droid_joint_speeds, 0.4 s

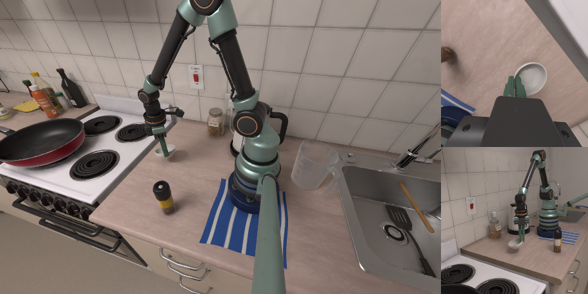R joints 4 18 123 39 -42, 347 -22 81, -1 0 -100, 62 -78 0, 3. Camera 5 379 516, 22 -73 -64, -96 -29 0

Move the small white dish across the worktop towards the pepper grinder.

[-0.30, 0.27, -0.24, -0.03, -0.01, 1.00]
